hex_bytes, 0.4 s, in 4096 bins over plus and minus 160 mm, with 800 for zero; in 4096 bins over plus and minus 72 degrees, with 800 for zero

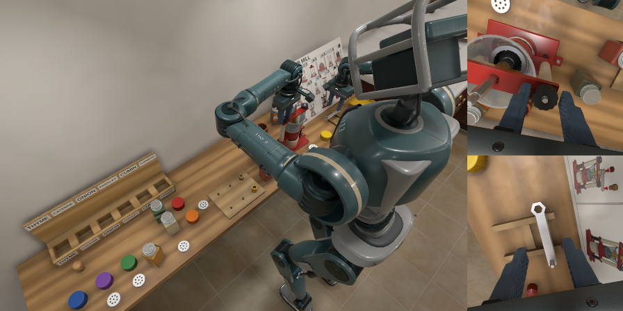R 451 826 1011, 0 100 0, -61 1 79, 43. L 170 701 791, 0 100 0, -73 0 -69, 35. Base. Camera 905, -3 76 65, 100 4 0

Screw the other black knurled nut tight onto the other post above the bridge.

8008008008008008009CA8007FF8007F68002A9AEA800800800
